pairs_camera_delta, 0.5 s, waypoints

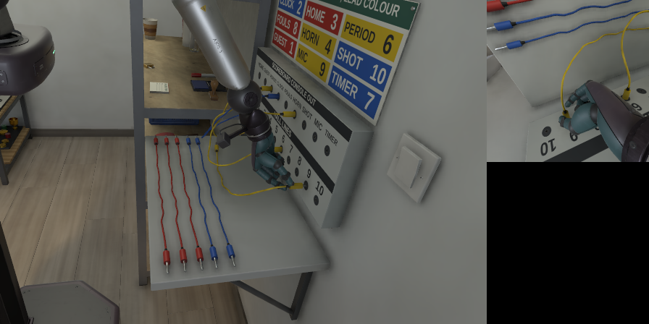R 102 53 839, 71 70 -3, -33 37 87, 11, tips 16 28 124, 15 66 126, 7 43 69, -10 41 61, -22 40 55. Base. Camera 607, 13 -85 -51

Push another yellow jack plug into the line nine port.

position x=+0 y=+0 z=+0 rotation rx=+0.0 ry=+0.0 rz=+0.1 grip=-7 thumb thumb_x=+0 thumb_y=+4 thumb_z=+1 index index_x=+1 index_y=-6 index_z=+0 middle middle_x=+0 middle_y=+0 middle_z=+4 ring ring_x=+0 ring_y=-1 ring_z=+4 little little_x=+1 little_y=-1 little_z=+4 | base forward=+0 left=+0 turn_left=+0.0
